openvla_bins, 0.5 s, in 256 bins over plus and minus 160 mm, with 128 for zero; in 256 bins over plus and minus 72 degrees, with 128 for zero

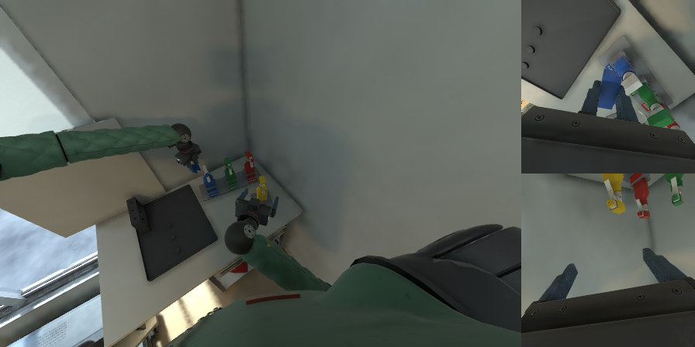R 2 87 660, 28 -44 86, -95 -23 19, 110. L -337 -28 884, 0 66 75, 50 -65 57, 25. Base. Camera 902, 0 -66 -75

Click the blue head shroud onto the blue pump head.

129 128 128 128 128 128 255 151 112 152 128 161 166 44 128 128 128
